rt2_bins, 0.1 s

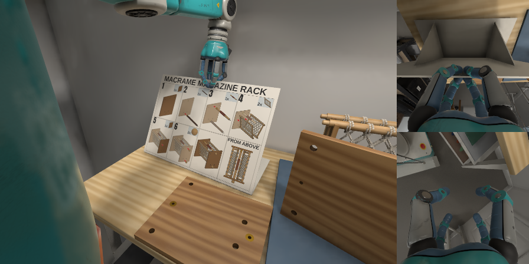R 282 -307 95, 28 2 -96, 50 -86 12, 66, tips 0 -40 123, 39 0 123, 0 39 123, -40 0 123. L 519 565 257, -17 -4 -99, 90 -40 -14, 4, tips 0 11 122, 10 0 124, 0 -7 121, -7 0 121. Base. Head 55 26. Camera 129 75 394, 51 74 -44, 82 -57 0

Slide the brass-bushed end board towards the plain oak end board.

0 128 128 128 128 128 128 123 128 128 128 128 128 128 128 128 128 128 128 128 128 128 128 128 128 128 255 128 128 128 128 128 127 128 128 128 128 128 127 128 128 128 128 128
